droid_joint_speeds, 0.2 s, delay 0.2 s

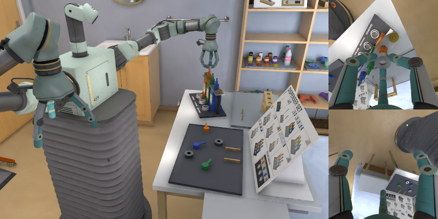R joints 168 73 -126 113 -130 165 57, 278 -417 1176, 0 0 -100, 0 100 0, 142, tips 0 -82 147, 71 41 147, -71 41 147. L joints 130 73 -124 66 -123 121 44, 425 629 1023, 1 -1 -100, -8 100 -1, 33, tips 0 23 146, 21 -12 146, -22 -13 146. Torso joints 318. Base. Camera 764 -868 1537, -35 81 -47, 93 38 -2

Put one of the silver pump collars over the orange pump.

[0.00, 0.00, 0.00, 0.00, 0.00, 0.00, 0.00, 0.00, 0.000, 0.000, 0.000, 0.000, 0.000, 0.000, 0.000, 0.000, 0.000, -0.07, 0.01, 0.03, 0.02, 0.03, -0.07, 0.07, 0.87, 0.000, 0.000, 0.000, 0.000, 0.000, 0.000, 0.000, 0.000, 0.000, 0.000, 0.000, 0.000, 0.00]
